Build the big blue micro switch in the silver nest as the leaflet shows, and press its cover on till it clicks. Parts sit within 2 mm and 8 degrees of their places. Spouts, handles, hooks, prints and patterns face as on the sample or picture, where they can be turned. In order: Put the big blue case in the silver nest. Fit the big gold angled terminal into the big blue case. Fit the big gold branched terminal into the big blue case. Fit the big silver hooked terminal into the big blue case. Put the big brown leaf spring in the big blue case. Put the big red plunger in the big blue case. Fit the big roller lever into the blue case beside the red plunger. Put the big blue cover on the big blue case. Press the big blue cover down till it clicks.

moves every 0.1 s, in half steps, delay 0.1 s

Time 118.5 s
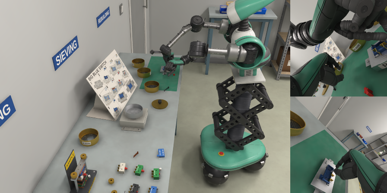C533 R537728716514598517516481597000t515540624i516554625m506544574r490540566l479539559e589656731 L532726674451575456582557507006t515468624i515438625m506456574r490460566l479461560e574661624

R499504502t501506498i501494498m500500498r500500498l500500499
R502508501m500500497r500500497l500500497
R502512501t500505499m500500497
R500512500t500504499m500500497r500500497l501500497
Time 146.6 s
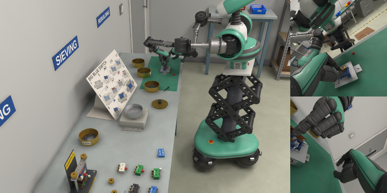C533 R548728747469576558426443535007t515532624i516563625m506544574r490540566l479539559e607661779 L531726712511599499401511506000t516459625i516448626m506455563r489457556l478458551e554666657

L497502500
L498502499
hold
L503500497
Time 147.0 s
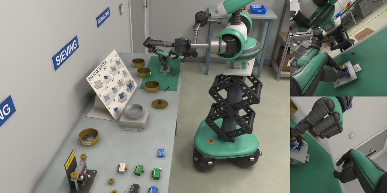C533 R548728747469576558426443535007t515532624i516563625m506544574r490540566l479539559e607661779 L531727711512599499401512507000t516459625i516448626m506455563r489457556l478458551e555667659

L504500498
L504500501
hold
L503500503
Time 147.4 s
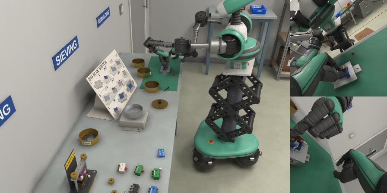C533 R548728747469576558426443535007t515532624i516563625m506544574r490540566l479539559e607661779 L531727711512599499401512507000t516459625i516448626m506455563r489457556l478458551e554667658

L500500503
L497500503
hold
L498502499
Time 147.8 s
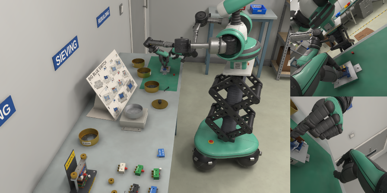C533 R548728747469576558426443535007t515532624i516563625m506544574r490540566l479539559e607661779 L531727712512599499401512507000t516459625i516448626m506455563r489457556l478458551e555667659

hold
L501502498
hold
L501500498
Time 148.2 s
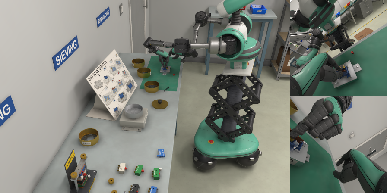C533 R548728747469576558426443535007t515532624i516563625m506544574r490540566l479539559e607661779 L531728712512599499401512507000t516459624i516448626m506455563r489457556l478458551e555668659

hold
Lt501494498i501506498
L500500500t500498499i500502499
Lt500501500i500499500
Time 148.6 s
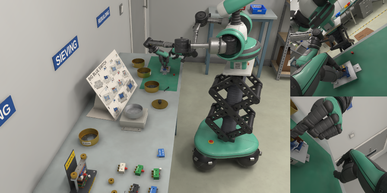C533 R548728747469576558426443535007t515532624i516563625m506544574r490540566l479539559e607661779 L531728711512599499401512507000t515459625i516448626m506455563r489457556l478458551e555668658

L500500500t500501500i500499500
Lt500502500i500498500
Lt500502500i499497500
Lt500504500i499495500
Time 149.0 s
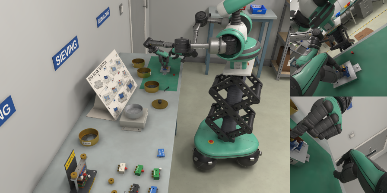C533 R548728747469576558426443535007t515532624i516563625m506544574r490540566l479539559e607661779 L531728711512599499401512507000t515461625i516446626m506455563r489457556l478458551e555668658

hold
Li499495500
hold
Li499495501
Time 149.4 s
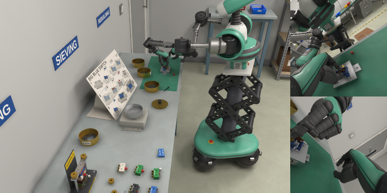C533 R548728747469576558426443535007t515532624i516563625m506544574r490540566l479539559e607661779 L531728711512599499401512507000t515464625i516444625m506455563r489457556l478458551e555668658

hold
L500498500
L499492502i499495501
L500486500
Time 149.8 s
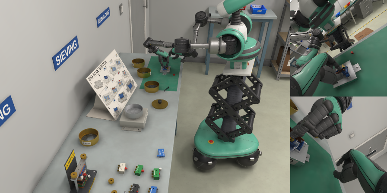C533 R548728747469576558426443535007t515532624i516563625m506544574r490540566l479539559e607661779 L531728711512599499401512507001t515464625i516442625m506455563r489457556l478458551e555668659

L502484501i499497501
L501484498i500502500m500500502r500502502l500501501e500484497
L501490493m500501506r500501504l501502505
L500496487m500501504r501503505l500501503
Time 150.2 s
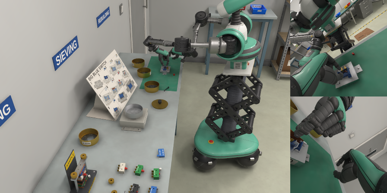C533 R548727747469576558426443535007t515532624i516563625m506544574r490540566l479539559e607661779 L531725711511599499401512507003t515465625i515439626m506455564r490458557l478459552e554666658

L499500489i500502500m500501507r500501506l501501505
Ll501501504
Lm500500505r500499503
Lr500500502l500501502
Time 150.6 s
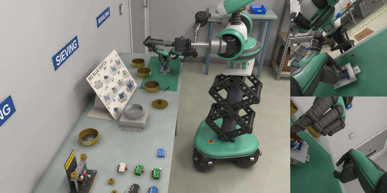C533 R548728747469576558426443535007t515532624i516563625m506544574r490540566l479539559e607661779 L531725710512599499401512507001t515465625i516442626m506456572r490460564l479461558e554665656

Lt500497500i501504500m500500502r500500502l500500502
L501500498t500494500i501506500
L501502498i501507500
L500504497t500494500
L500504500t500496498i501506498l501500499
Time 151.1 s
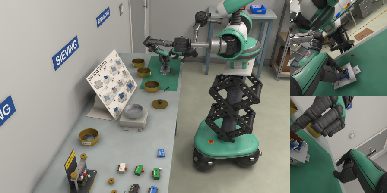C533 R548728747469576558426443535007t515532624i516563625m506544574r490540566l479539559e607661779 L531725710512599499401512507000t515460625i517447626m506456574r490460566l478461560e554665656

L500508500t500495498i501506498m500500497r500500497l501500498
L502510501l500500497
L501510498m500500497r500500497
L501510498t501493498i501507498m500500497r500500497l500500498
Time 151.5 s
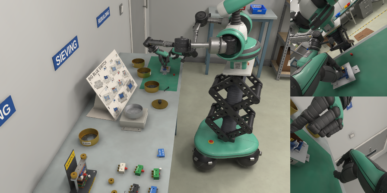C533 R548728747469576558426443535007t515532624i516563625m506544574r490540566l479539559e607661779 L531726710512599499401512507000t515458624i517450625m506456572r490460564l479461558e554666657

L501510498t501496499i501505499m500500497l501499498
L502510501m500500497r500499498l501499498
L500510500t501496499r500499498l500499498
L500510500t501497500i500501500m500500501r500499500l500500501
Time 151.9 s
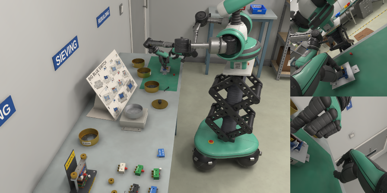C533 R548727747469576558426443535007t515532624i516563625m506544574r490540566l479539559e607661779 L531728709512599499401512507000t514459624i518450625m506456568r490460561l479460555e554667657

L501510498t502491497i501507497m500500499r500499499l500500499
L501512498
Lt501491497r500499498
Lm500500499
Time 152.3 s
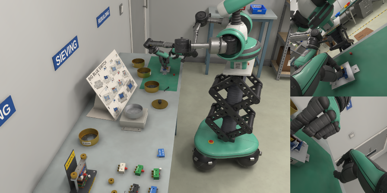C533 R549727747469576558426443535007t515532624i516563625m506544574r490540566l479539559e607661779 L531729710512599499401512507000t514459625i518452625m506456567r490458560l478460554e554667657

L498502499
L498490499t501493498i500505498
L500480500t501498500i500501500m500500501r500501501l500500501
L500474500t502503500i499495501m500500504r500500502l500501502
L501480498t502508500i498490501m500500506r500500502l501502503
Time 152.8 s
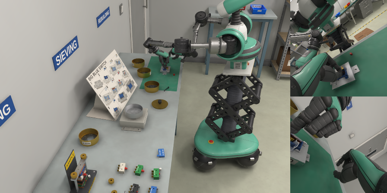C533 R548728747469576558426443535007t515532624i516563625m506544574r490540566l479539559e607661779 L531727709512599499401512507000t512459625i517451625m506456567r490458559l478460554e554666656

Lt502508500i498487501m500500505r500500502l501502503
Li499489500m500500504r500500502
Lt501503500i499493499r500500502l500500502
Lr500500502
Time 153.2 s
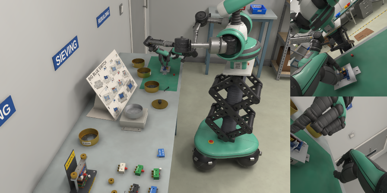C533 R548727747469576558426443535007t515532624i516563625m506544574r490540566l479539559e607661779 L531724709512599499401512507004t514467625i516441626m506456573r490458562l479462557e554665655

Lr500500502
R503498503 L503498500500498500500t500501500i500499500l500499501
R510494522497502497500 L507486495500490500500t500503500i500497500r500501501
R521486547491504495500 L510476488499480502500r500501501
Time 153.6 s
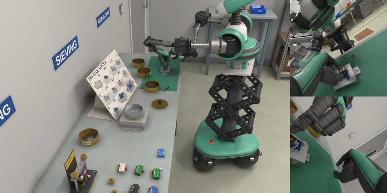C533 R549727747469576558426443535007t515532624i516563625m506544574r490540566l479539559e607661779 L531724709512599499401512507006t515468625i515438626m506456574r490458564l479461559e554665655

R533476578484504491500e556464582 L514474483500462503500e497476429
R543468600479506490500e582454602 L517480480500446503500r500501501e502478409
R550466611476506488500e605458605 L518486479502438501500e509486397
R551468610476508488500e621468599 L518490479502438501500e515490400
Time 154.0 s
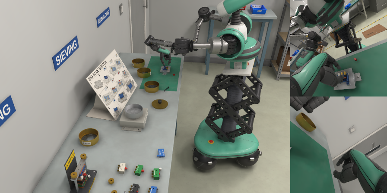C533 R555723762475583550424451543007t515532624i516563625m506544574r490540566l479539559e618654794 L534720706510600501402510482010t515471625i515435626m506456574r490459565l478461559e554661642

R550466611475508489500e633474588 L517490480502438501500e524490402
R548466613477508490500e643484573 L517494480500436500500e527490410
R550468614478508489500 L518496479500436500500
R551466612476508488500 L517494480499438502500
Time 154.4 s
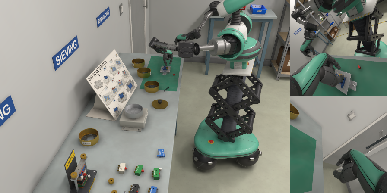C533 R566717784484592536423466554007t515532624i516563625m506544574r490540566l479539559e646649813 L537719702507600505420509441010t515471625i515435626m506456574r490460566l479461559e558659622

R551468612475508489500 L517496480499438502500
R550468611477506490500e627526512 L518496482499438502500e526502457
R541474590482506493500 L517498480500438500500e547496433
R529480564485504495500 L517498480502436501500
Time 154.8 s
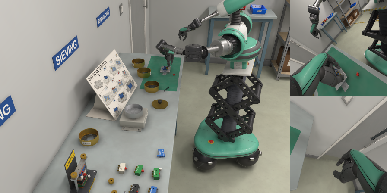C533 R576711806493598520424482563007t515532624i516563625m506544574r490540566l479539559e675653819 L541718698504600506454507412010t515471625i515435626m506456574r490460566l479461559e566659605

R515492534 L518500479499436502500
R504496514498502499500 L517500480497438500500
L520502480498438499500
L521504479500440500500
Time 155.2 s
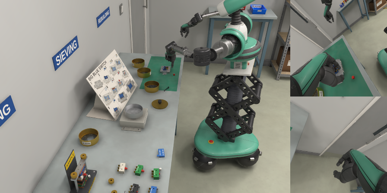C533 R580708815495599513425488565007t515532624i516563625m506544574r490540566l479539559e683656819 L544719694500600506498506400010t515471625i515435626m506456574r490460566l479461559e576659593

L520510480500454500500
R501498498 L518516482500470500500
L510512488498486499500
hold
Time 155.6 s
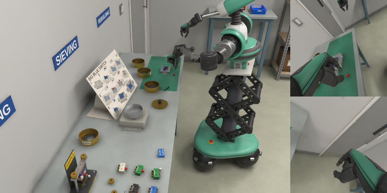C533 R580708815496599513425488565007t515532624i516563625m506544574r490540566l479539559e683656819 L548721690498600505531506405010t515471625i515435626m506456574r490460566l479461559e584663586

hold
L499500502500500500500
hold
hold
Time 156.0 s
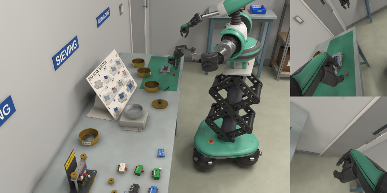C533 R580708815496599513425488565007t515532624i516563625m506544574r490540566l479539559e683656819 L548721690498600505533505406010t515471625i515435626m506456574r490460566l479461559e585663586

L500512503500494500500
L499524504500488500500
L499540507500488500500
L499552507500490500500
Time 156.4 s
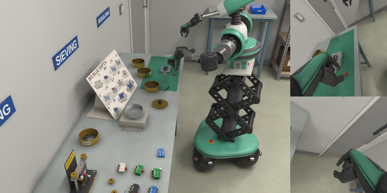C533 R580708815496599514425488565007t515532624i516563625m506544574r490540566l479539559e683656819 L548725690498600505538505408010t515471625i515435626m506456574r490460566l479461559e584663586

L500548506500492500500
R500500500 L500536503
L500522500
L501512498
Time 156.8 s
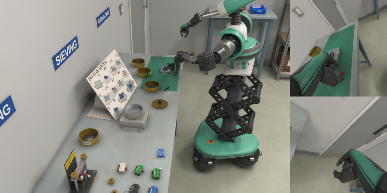C533 R580708815496599514425488565007t515532624i516563625m506544574r490540566l479539559e683656819 L548734691498600504542505409010t515471625i515435626m506456574r490460566l479461559e581664589

hold
L500502500
hold
L500500500
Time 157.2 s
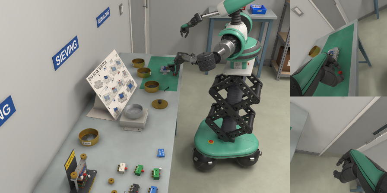C533 R580708815496599514425488565007t515532624i516563625m506544574r490540566l479539559e683656819 L548735691498600504542505409010t515471625i515435626m506456574r490460566l479461559e581664589

hold
L500502500
L500506500
L500506500
hold
Lt500501500
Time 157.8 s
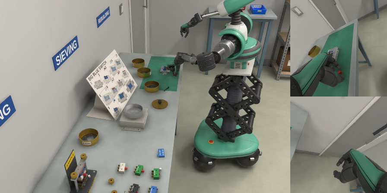C533 R580708815496599513425488565007t515532624i516563625m506544574r490540566l479539559e683656819 L548736691498600504542505409011t515471624i515435626m506456574r490460566l479461559e580664589

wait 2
L497500497
L494498498t500497500i500504500
L493496499t500495500i500506500
Lt500495500i500506500
L500498500t500495500i501506500
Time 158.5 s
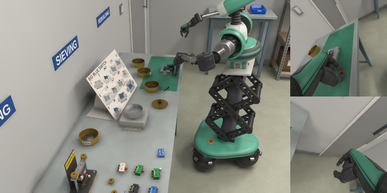C533 R580708815496599513425488565007t515532624i516563625m506544574r490540566l479539559e683656819 L547735691498600504542505409007t515469625i515438626m506456574r490460566l479461559e580664589

Lt500495500i501506500
Lt500495500i501506500
Lt501496499i501505498
Lt501493497i501508496m500500497r500500497l500500498
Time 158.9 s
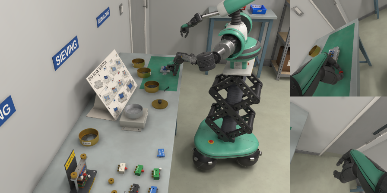C533 R580708815496599513425488565007t515532624i516563625m506544574r490540566l479539559e683656819 L547735691498600504542505409001t515465625i516443627m506456574r490460566l479461559e580664589

Ll501500497
L500496500t501489497i501510497m500500497r500500497
L500492500m500500497r500500497l501499498
L500486500t501490498m500500497r500500497l500500498
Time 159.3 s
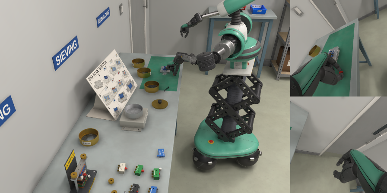C533 R580708815496599513425488565007t515532624i516563625m506544574r490540566l479539559e683656819 L547735691498600504542505409000t515465624i516444625m506456571r490460563l479461557e580664589

L500482500
L500476500m500500497r500499497l500500498
L500470500
L500466500
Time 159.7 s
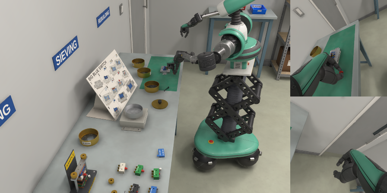C533 R580708815496599513425488565007t515532624i516563625m506544574r490540566l479539559e683656819 L547732691498600505542505409000t515465625i516444626m506456568r490460560l479460554e581664588

L500466500m500499498r499499499l500499499
L500478500
hold
hold
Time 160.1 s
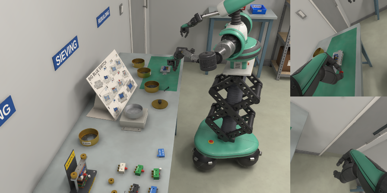C533 R580708815496599513425488565007t515532624i516563625m506544574r490540566l479539559e683656819 L547725691498600505542505409001t515465625i516444626m506455565r490459558l478459553e582663587

hold
R491506477504498501500 L490490515500508500500
R479512451510496503500 L477482533500520500500
R464522419518494507500e420470498 L460480553498536499500
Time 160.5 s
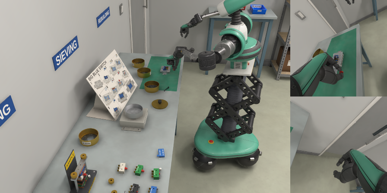C533 R579709812495599515425486564007t515532624i516563625m506544574r490540566l479539559e682656819 L546724693498600505538505408001t515465625i516444626m507455565r490459558l478459553e581663588

R453528399522494508500 L450484565497550500500
R449530388525494511500 L445490574499556502500
R450532383525492511500e351484467 L447498574500554500500
R450532383523492510500e347492448 L459512560500540500500e463504552
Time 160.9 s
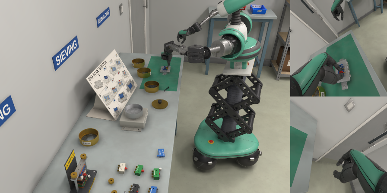C533 R570715792488594531423471558007t515532624i516563625m506544574r490540566l479539559e660650817 L536721707500600503504503400001t515465625i516444626m507455565r490459558l478459553e568659603

R451530385522492511500e353504432 L472522542502524501500e469508555
R453530383524492512500e359520416 L486518520500510500500
R453532383524492512500e372530406
R453532383524494512500e386538394
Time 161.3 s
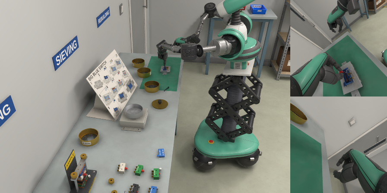C533 R559721769479586546424456547007t515532624i516563625m506544574r490540566l479539559e629651804 L531724714501600503488503401001t515465625i516444626m507455565r490459558l478459553e560660616

R455530387522494511500e404542388
R463524408518494510500e433536409 L502500501
R472518434512494508500e458526429 Lt500495498m500500499r500499499l500500499
R486508467506496505500
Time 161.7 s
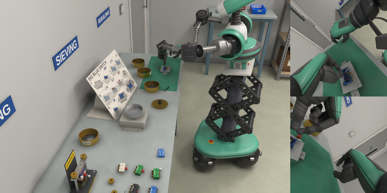C533 R550726748471577557426444537007t515532624i516563625m506544574r490540566l479539559e609659783 L531724714501600503488503401000t516460624i517449625m507455565r490459558l478459553e560660616

R496504489
hold
hold
Lt500501501i500499501m500501510r500502509l501502508
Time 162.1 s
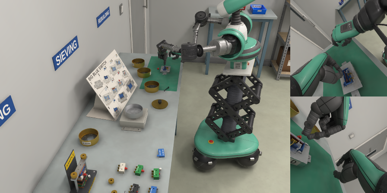C533 R548727746469576558426443535007t515532624i516563625m506544574r490540566l479539559e606660778 L531724714501600503488503401000t515460623i517449625m507455564r490458557l478459552e560660616

Lt500498501i500500501
L500500497
L500498497t500499500
Lt500493498i501508498m500500499r500500499l500499499
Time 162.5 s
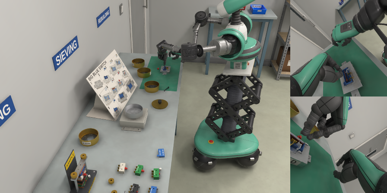C533 R548727746469576557426443535007t515532624i516563625m506544574r490540566l479539559e607660778 L531724714501600503489503401000t515460625i517447626m507456574r490460566l479461560e560660616

Lt501491497i502510497m500500497r500500497l501500497
Lt500494498i501506498l501500497
Lm500500497r500500497l501500497
R497498500500498500500 L500498500i500505498m500500498
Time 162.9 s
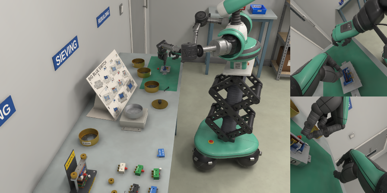C533 R548727746469576557426443535007t515532624i516563625m506544574r490540566l479539559e607660778 L531724714501600503488503401000t515460625i517449626m507456571r490460563l479461557e560660615

R489496504500488500500 L496494502500500506500t500498499i500501499m500500499r500500499l500499500
R477494509500478500500e515494529 L492490503501498514500t500504499i499494500m500500503r500500502l500500502
R466492513500468500500e525494545 L489494504502496525500t500508500i499490500m500500504
R459492515500462500500 L488502505503494534500m500500504r500500502
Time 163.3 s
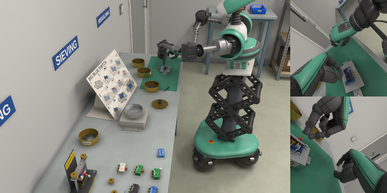C533 R545727747463576554423443527007t515532624i516563625m506544574r490540566l479539559e608659781 L529723714494600504489503401000t515461624i516446625m507456572r490460563l479461557e560659615

R454490516500460500500 L486506507504494538500i499495500r500500502l500500502
R453490515500458500500 L488508505504494538500t500501500r500500502
R454490516500458500500 L488512505503494539500
R454490516499460502500e536496544 L489516507501494538500
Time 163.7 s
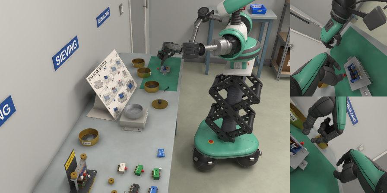C533 R535725749449576541418443504007t515532624i516563625m506544574r490540566l479539559e614655789 L525725715467594505493503400005t515467624i515439625m507456574r490460565l479461559e562656613

R463492516499466502500e533506539 L488520508501494538500
R474496512500476500500e525510529 L485524508501494535500
R488496505500488500500e516510519 L486524507502496525500
L489524504501498514500
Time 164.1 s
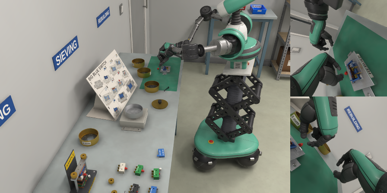C533 R527724751442576530419443487007t515532624i516563625m506544574r490540566l479539559e620655797 L521729717444583504497502400005t515467624i515439625m507456574r490460566l478461559e561660613

L494514500
hold
L498500499
hold
hold
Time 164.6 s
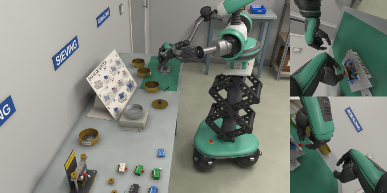C533 R527724751442576529419443487007t515532624i516563625m506544574r490540566l479539559e621656798 L520731717441581504498503400005t515467624i515439625m507456574r490460566l479461559e561663614

L496508499
L491516498
L493518499
L497512500
